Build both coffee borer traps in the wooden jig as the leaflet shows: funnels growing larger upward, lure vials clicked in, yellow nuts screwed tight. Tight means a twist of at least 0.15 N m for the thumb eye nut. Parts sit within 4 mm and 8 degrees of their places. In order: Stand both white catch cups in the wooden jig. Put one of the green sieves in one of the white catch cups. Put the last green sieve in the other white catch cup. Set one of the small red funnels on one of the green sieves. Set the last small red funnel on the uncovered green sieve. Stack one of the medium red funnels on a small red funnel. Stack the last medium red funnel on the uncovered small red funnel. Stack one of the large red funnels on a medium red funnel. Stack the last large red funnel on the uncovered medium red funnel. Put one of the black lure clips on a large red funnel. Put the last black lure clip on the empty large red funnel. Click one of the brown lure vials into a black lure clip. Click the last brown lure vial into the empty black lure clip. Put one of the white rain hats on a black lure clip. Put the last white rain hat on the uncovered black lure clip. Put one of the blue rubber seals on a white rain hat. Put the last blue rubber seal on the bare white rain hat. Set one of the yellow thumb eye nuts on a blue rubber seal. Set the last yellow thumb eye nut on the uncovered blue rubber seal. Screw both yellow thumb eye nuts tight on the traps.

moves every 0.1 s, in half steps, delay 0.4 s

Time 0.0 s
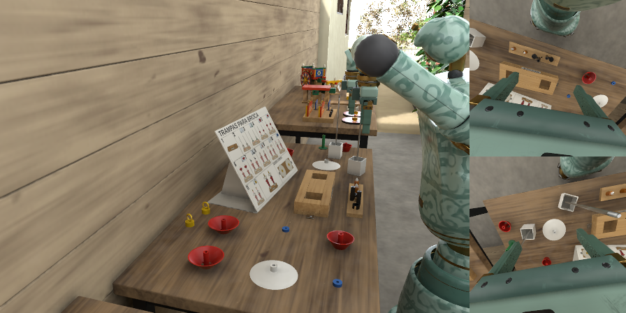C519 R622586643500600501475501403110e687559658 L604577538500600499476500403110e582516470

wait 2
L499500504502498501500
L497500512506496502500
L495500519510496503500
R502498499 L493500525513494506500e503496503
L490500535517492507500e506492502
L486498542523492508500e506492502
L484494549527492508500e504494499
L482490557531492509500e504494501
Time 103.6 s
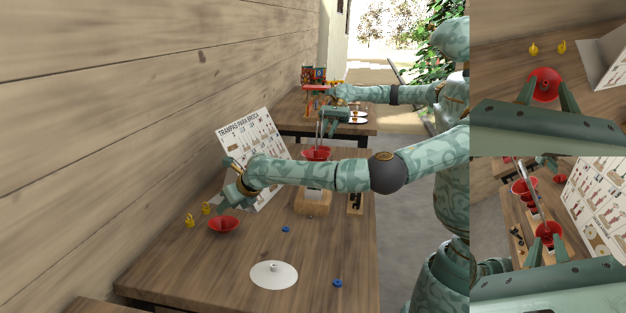C519 R586599595456560433417500555023e675574663 L495626506455573551575500566044e586578449

hold
L496518505499500502484
L493536510
L492548514
L492544512
L493536509
L495526505
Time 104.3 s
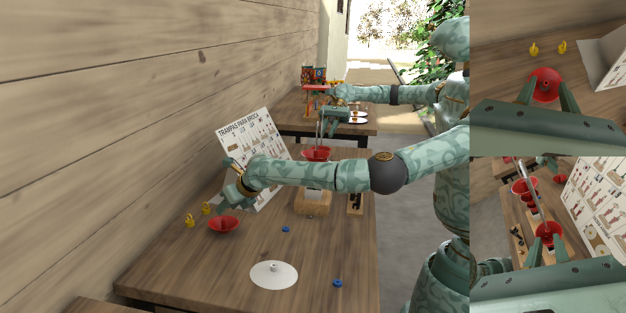C519 R586599595456560433417500555023e675574663 L495628507455573551575500566028e585580451

L498516501
hold
hold
L502496501500500500482
hold
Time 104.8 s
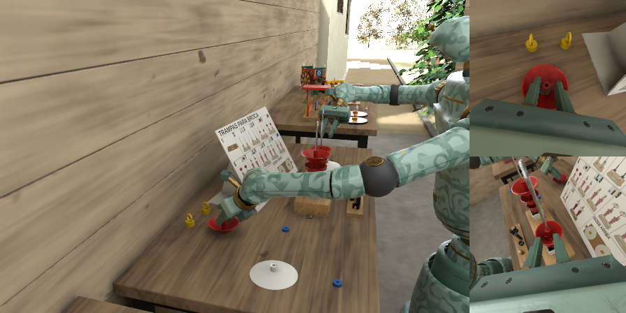C519 R586599595456560433417500555023e675574663 L492638509454573551575501566028e585584458

hold
hold
hold
hold
R519498507 L500474500
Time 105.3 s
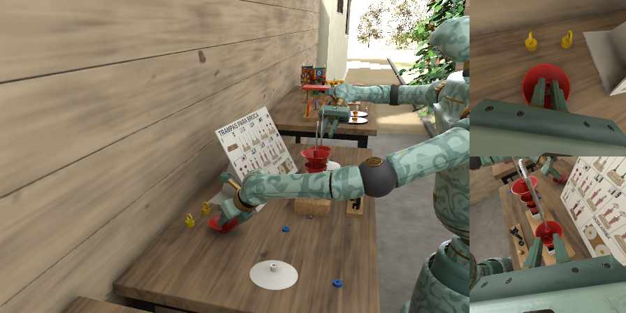C519 R586599595456560433417500555023e675574663 L492638510454573551575500566013e585584458

R537498517 L503446503
R557498525 L518420516500502500500
R567500529 L535408531499504498500
R559500525 L551406546497508497500
R545498519 L562408559497510497500
R524498509 L569414565497512497500
L573418571497512495500
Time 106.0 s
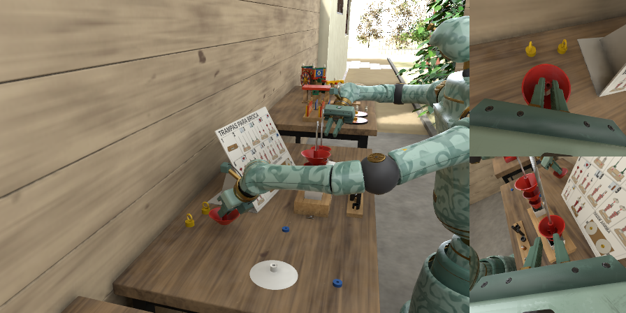C519 R594599599455560433417500555023e686572666 L495627512455573551575500566013e585577451

L577422572499512498500
R500500500 L579426574499510498500
L578428576499510498500
L580428579499510498500e493454525
L580430579501510498500
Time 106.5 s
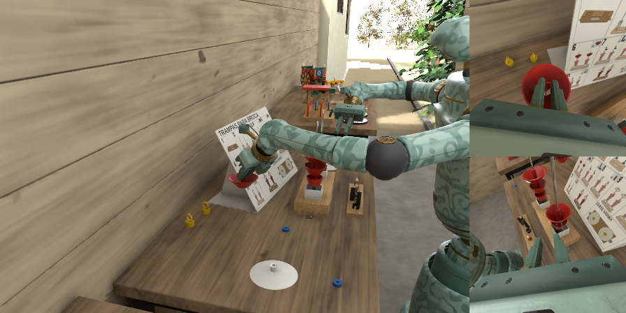C519 R602599603456560433417500555023e693570666 L512604527461576552581501559013e584566447

L581432579502510501500
L580434579502510501500
L580434579502508501500
L581434581504506501500
L580434579506506502500
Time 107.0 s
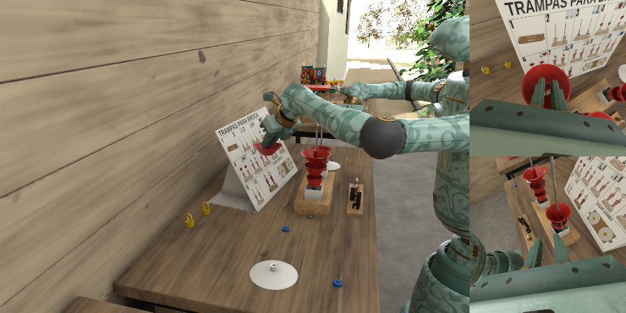C519 R602599603456560433416500555023e693570666 L533586547466577554585500552013e582555454

L578434576506506502500
L575434571506504502500
L562446559504504501500
L544458542504502501500
L524478519
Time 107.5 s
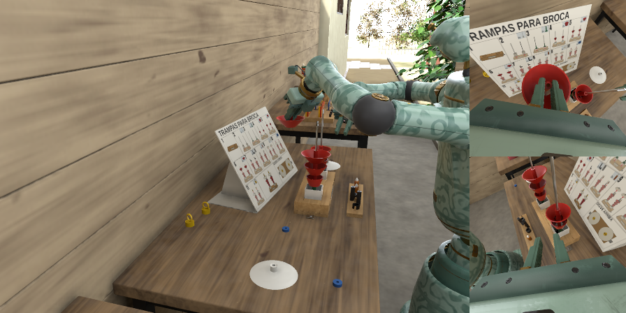C519 R602599603456560433416500555023e693570666 L553570567469575558588500547013e582545467

L509492505
hold
L500498500
hold
hold
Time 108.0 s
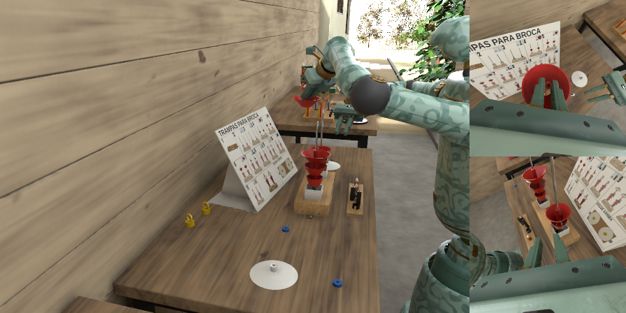C519 R602599603456560433416500555023e693570666 L565560578469573561589500545013e583539475

hold
L522502510
L545504523
L561504534
L563502535
L553502527
L542504520
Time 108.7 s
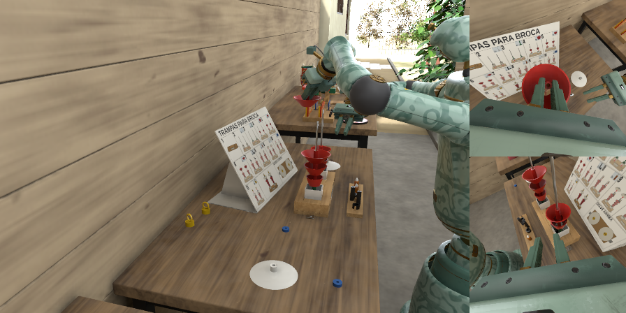C519 R602599603456560433416500555023e693570666 L568560580469573561589500545013e583539477

L526508512
L513508506
L504510501
L502512501
L502514501
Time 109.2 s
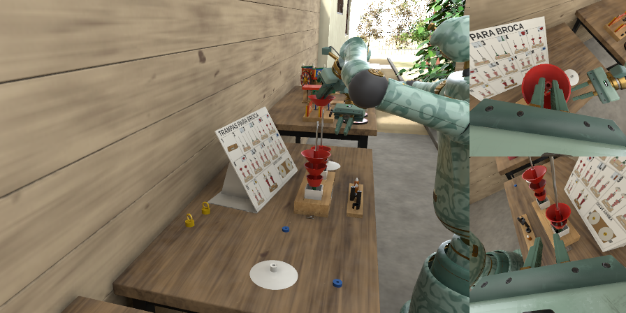C519 R602599603456560433416500555023e693570666 L581561587469573561589500545013e584537484

L502512501
L501506498
L501502498
hold
hold
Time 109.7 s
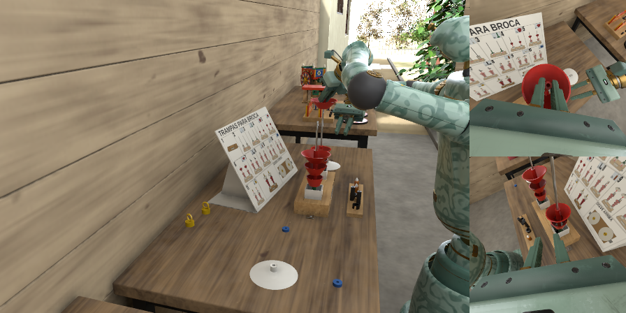C519 R602599603456560433416500555023e693570666 L582565587469573561589500545013e584539485

L502524499
L501552498
L500578500
L500590500
L502594499
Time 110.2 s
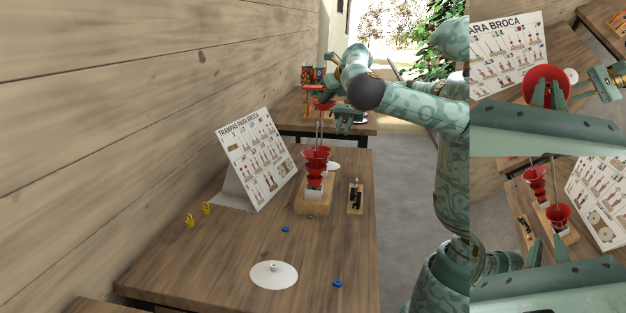C519 R602599603456560433416500555023e693570666 L582567587469573561589500545013e583540484

L502590499
L502570499
L502548499
L501530498
L501520498499502502512
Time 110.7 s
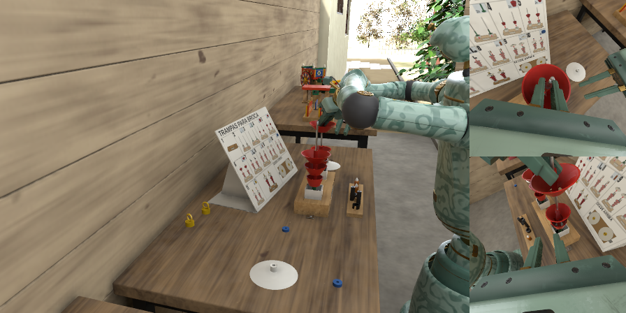C519 R602599603456560433416500555023e693570666 L581590587469573561589500545013e581553484

hold
L502502501500500500500
hold
hold
hold
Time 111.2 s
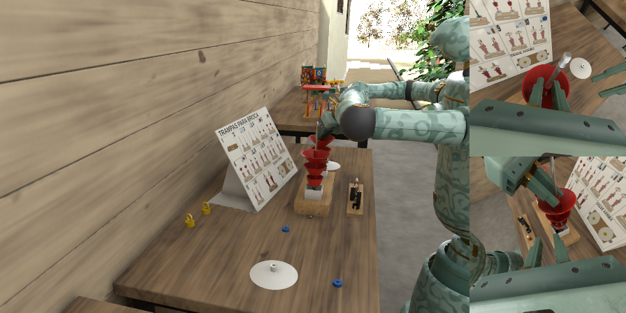C519 R602599603456560433416500555023e693570666 L581598587469573561590500545025e580558484

L507482483
L515462469e498468470
L522450460
L522452458500498500500
L519468462497490497500
L516490465493478494519
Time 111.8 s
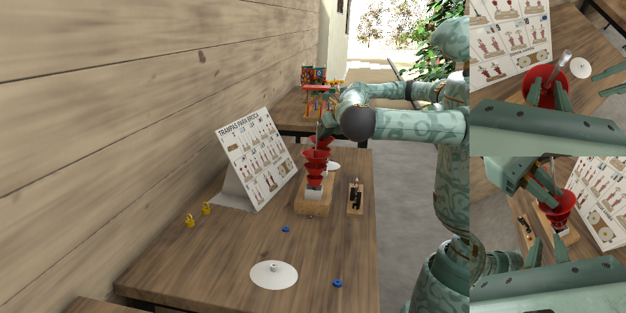C519 R602599603456560433416500555023e693570666 L582596585469573561589500545025e580555481

L518514466486460490500
L522532460483446487500
L523542455482438482500
L524546451483436481500
L527546449484434477500
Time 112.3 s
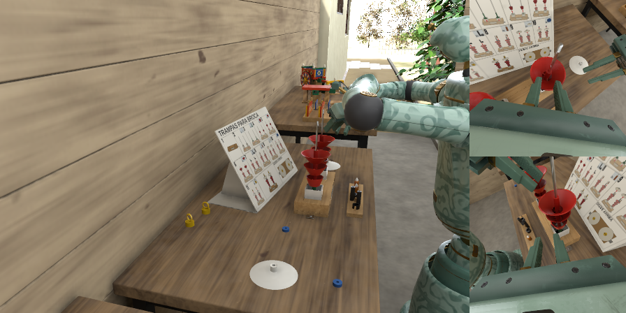C519 R602599603456560433416500555023e693570666 L587589575465575555584499555044e581547479

L529544450486434475500
L529544450489434474500
L529544448493434473500
L529544448496434472500
L529542450500434471500
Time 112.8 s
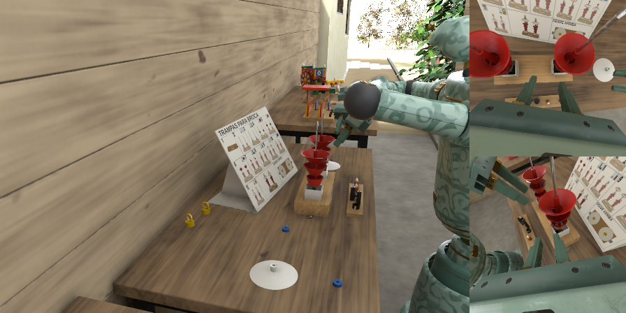C519 R602599603456560433416500555023e693570666 L593599563458588520542499591044e583545489

L526542451504434472500
L526542451506436473500
L523542455508436473500
L520540460511438476500
L513532470511450482500
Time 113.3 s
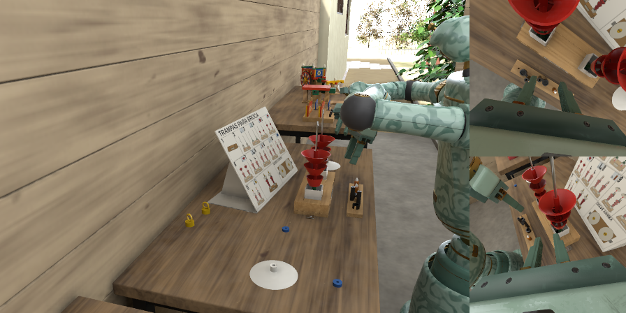C519 R602599603456560433416500555023e693570666 L600611550477597497483499599044e581558486

L508522479508464488500
L505512489504480495500
hold
L502500499500500500500
hold
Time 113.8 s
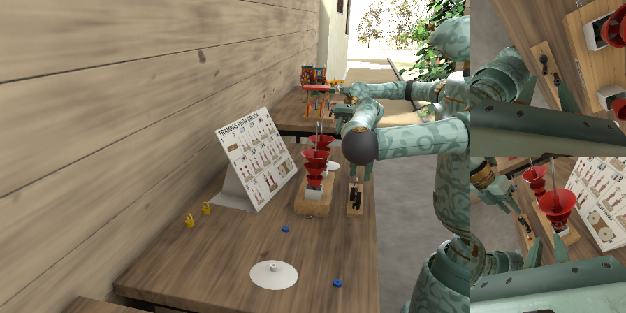C519 R602599603456560433416500555023e693570666 L605620540498600499436500577044e581574473

hold
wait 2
L500520500500500500486
L498542499
L499552498
L499550498
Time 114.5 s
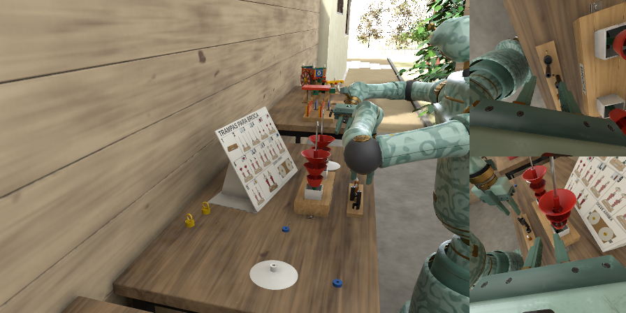C519 R602599603456560433416500555023e693570666 L605621539500600500432500573044e581575472

L501540498
L501530498499502502500
L502516501
L502506501
hold
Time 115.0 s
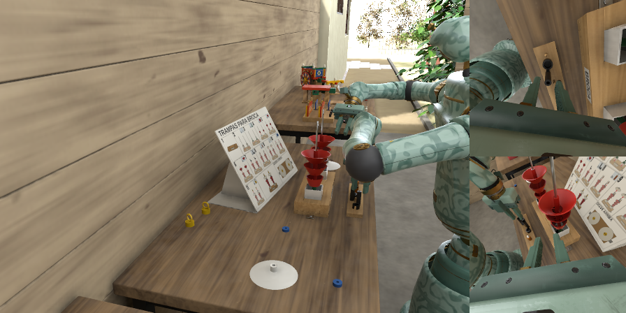C519 R602599603456560433416500555023e693570666 L605632539501600500432501573030e583582471

L501498498502500501480
hold
hold
hold
hold
